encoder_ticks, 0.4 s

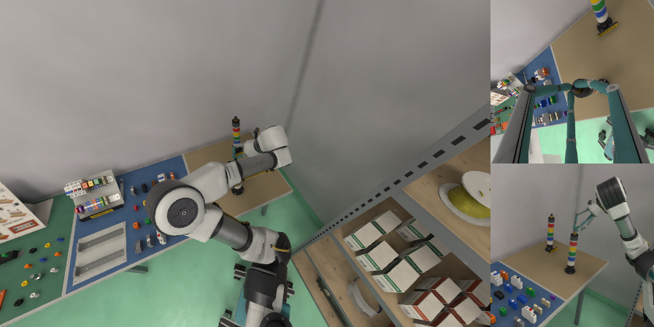R joints 149 -10 70 139 71 86 -120, 313 -543 323, 58 -18 -80, -77 21 -60, 10, tips 0 -8 197, 12 4 199, -12 3 199. Torso joints 234. Base. Head -74 53. Camera 128 -78 949, 17 -58 -80, -96 -28 0
3739,1931,2847,3635,2858,3023,678,10,0,-8,197,12,4,199,-12,3,199,234,0,0,2048,1209,2650

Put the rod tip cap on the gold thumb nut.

3737,1934,2851,3640,2863,3020,671,0,0,-8,197,5,3,196,-4,2,196,234,0,0,2048,1209,2650
